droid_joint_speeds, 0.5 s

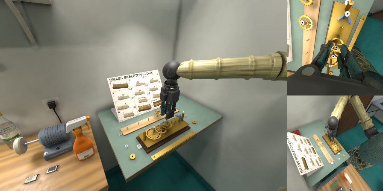R joints 147 56 46 122 -62 -82 126, 577 -278 988, 0 0 -100, -96 -29 0, 26. Torso joints 472. Base. Camera 138 -25 1350, 86 -24 -46, -27 -96 0

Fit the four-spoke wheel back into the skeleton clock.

[-0.18, -0.19, 0.04, -0.38, 0.03, 0.02, -0.21, 0.77, 0.002, 0.000, 0.000, 0.000]
